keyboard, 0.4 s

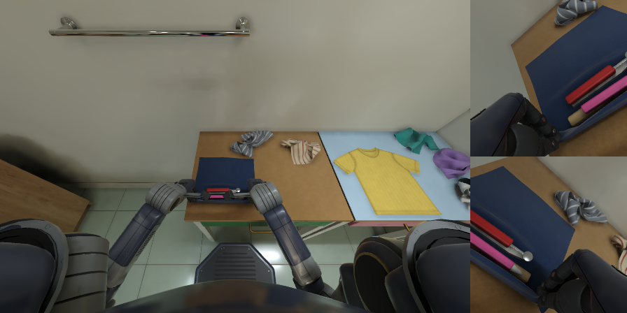R 66 622 233, 0 99 -15, 0 15 99, 0, tips 15 40 126, 24 50 126, 5 49 126, -10 43 56, -22 42 51. L -172 623 232, 0 99 -16, 0 -16 -99, 0, tips 15 -42 125, 24 -47 125, 4 -46 124, -10 -43 56, -22 -42 51. Base. Head 0 54. Camera 1447, 0 81 58, 100 0 0

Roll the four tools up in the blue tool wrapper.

R> r2 w3 k1 L> r2 w3 k1
